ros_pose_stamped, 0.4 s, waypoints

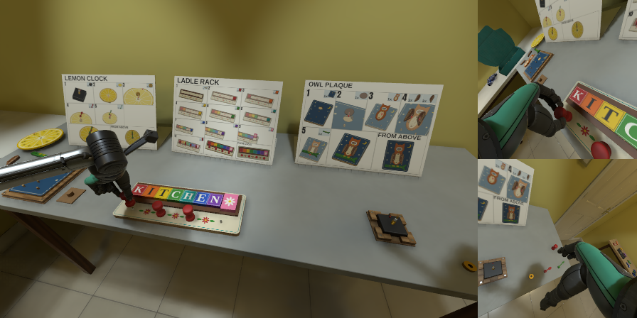R 421 -411 270, -1 0 -100, 69 -72 -1, 96, tips 15 -12 123, 21 106 124, 4 106 125, -13 107 122, -28 104 102. L 437 409 84, -1 -1 -100, -39 -92 1, 19, tips 15 -29 124, 24 -64 125, 6 -64 125, -10 -42 56, -22 -41 51. Base. Head 11 32. Camera 149 18 494, 75 17 -63, 20 -98 -3
right_pose: {position: {x: 0.4211, y: -0.4111, z: 0.2702}, orientation: {x: -0.927, y: -0.374, z: 0.003, w: 0.002}}
right_gripper: {position: 0.0960}
right_thumb: {thumb_x: 0.0150, thumb_y: -0.0120, thumb_z: 0.1231}
right_index: {index_x: 0.0211, index_y: 0.1057, index_z: 0.1242}
right_middle: {middle_x: 0.0040, middle_y: 0.1063, middle_z: 0.1253}
right_ring: {ring_x: -0.0125, ring_y: 0.1067, ring_z: 0.1216}
right_little: {little_x: -0.0281, little_y: 0.1044, little_z: 0.1022}
left_pose: {position: {x: 0.4369, y: 0.4093, z: 0.0839}, orientation: {x: 0.980, y: -0.197, z: -0.004, w: 0.005}}
left_gripper: {position: 0.0194}
left_thumb: {thumb_x: 0.0153, thumb_y: -0.0292, thumb_z: 0.1240}
left_index: {index_x: 0.0242, index_y: -0.0635, index_z: 0.1250}
left_middle: {middle_x: 0.0060, middle_y: -0.0638, middle_z: 0.1251}
left_ring: {ring_x: -0.0099, ring_y: -0.0420, ring_z: 0.0563}
left_little: {little_x: -0.0219, little_y: -0.0414, little_z: 0.0511}
base: {forward: 0.0000, left: 0.0000, turn_left: 0.000}
head: {pan: 0.199, tilt: 0.551}

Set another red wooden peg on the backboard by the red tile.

right_pose: {position: {x: 0.4211, y: -0.4115, z: 0.2700}, orientation: {x: -0.927, y: -0.374, z: 0.003, w: 0.002}}
right_thumb: {thumb_x: 0.0149, thumb_y: -0.0120, thumb_z: 0.1231}
left_pose: {position: {x: 0.4356, y: 0.4069, z: 0.0760}, orientation: {x: 0.981, y: -0.196, z: -0.004, w: -0.010}}
left_gripper: {position: 0.0044}
left_thumb: {thumb_x: 0.0164, thumb_y: -0.0444, thumb_z: 0.1198}
left_index: {index_x: 0.0227, index_y: -0.0565, index_z: 0.1228}
left_middle: {middle_x: 0.0058, middle_y: -0.0559, middle_z: 0.1220}
left_ring: {ring_x: -0.0100, ring_y: -0.0414, ring_z: 0.0566}
left_little: {little_x: -0.0214, little_y: -0.0409, little_z: 0.0515}
base: {forward: 0.0001, left: 0.0002, turn_left: 0.001}
head: {pan: 0.201, tilt: 0.549}
